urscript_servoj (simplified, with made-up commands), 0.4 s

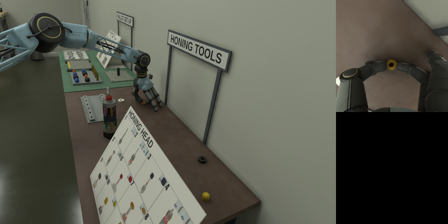R joints -4 68 -34 52 34 61 69, 980 -165 12, 12 -5 -99, -7 -100 4, 22, tips 0 -24 158, 30 98 175, 0 21 160, -30 107 170. Torso joints 436. Camera 15 -759 580, 80 36 -48, 45 -89 9
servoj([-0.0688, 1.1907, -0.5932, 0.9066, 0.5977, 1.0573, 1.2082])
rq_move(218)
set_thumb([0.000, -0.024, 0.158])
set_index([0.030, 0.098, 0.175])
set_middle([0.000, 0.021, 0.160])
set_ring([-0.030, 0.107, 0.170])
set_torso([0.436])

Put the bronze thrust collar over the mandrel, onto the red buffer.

servoj([-0.0967, 1.0745, -0.6029, 1.0563, 0.5939, 1.0377, 1.1536])
rq_move(243)
set_thumb([0.000, -0.021, 0.156])
set_index([0.030, 0.095, 0.176])
set_middle([0.000, 0.015, 0.158])
set_ring([-0.030, 0.096, 0.175])
